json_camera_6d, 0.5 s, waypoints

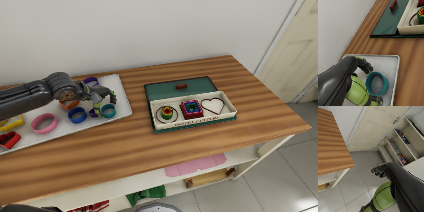R 529 57 277, 0 66 75, 63 -59 51, 96, tips 15 -12 123, 21 106 124, 4 106 125, -13 107 122, -28 104 102. L -224 7 631, 0 67 75, -42 68 -60, 69, tips 15 -5 124, 23 -89 126, 6 -89 125, -10 -40 66, -22 -39 59. Base. Head 10 48. Camera 516, 0 -67 -75
{"right": {"position": [0.529, 0.057, 0.277], "rotation": [-0.777, -0.472, 0.417, 0.630, -0.585, 0.511], "gripper": 0.096, "thumb": [0.015, -0.012, 0.123], "index": [0.021, 0.106, 0.124], "middle": [0.004, 0.106, 0.125], "ring": [-0.013, 0.107, 0.122], "little": [-0.028, 0.104, 0.102]}, "left": {"position": [-0.224, 0.007, 0.631], "rotation": [0.906, 0.314, -0.282, -0.422, 0.677, -0.603], "gripper": 0.069, "thumb": [0.015, -0.005, 0.124], "index": [0.023, -0.089, 0.126], "middle": [0.006, -0.089, 0.125], "ring": [-0.010, -0.040, 0.066], "little": [-0.022, -0.039, 0.059]}, "base": [0.000, 0.000, 0.000], "head": [0.174, 0.842]}

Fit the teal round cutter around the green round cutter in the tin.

{"right": {"position": [0.529, 0.057, 0.278], "rotation": [-0.777, -0.472, 0.416, 0.629, -0.585, 0.511], "gripper": 0.096, "thumb": [0.015, -0.012, 0.123], "index": [0.021, 0.106, 0.124], "middle": [0.004, 0.106, 0.125], "ring": [-0.013, 0.107, 0.122], "little": [-0.028, 0.104, 0.102]}, "left": {"position": [-0.224, 0.014, 0.638], "rotation": [0.906, 0.314, -0.283, -0.422, 0.677, -0.602], "gripper": 0.061, "thumb": [0.015, -0.011, 0.124], "index": [0.023, -0.085, 0.126], "middle": [0.006, -0.083, 0.125], "ring": [-0.010, -0.040, 0.066], "little": [-0.021, -0.039, 0.059]}, "base": [0.000, 0.000, 0.000], "head": [0.174, 0.842]}
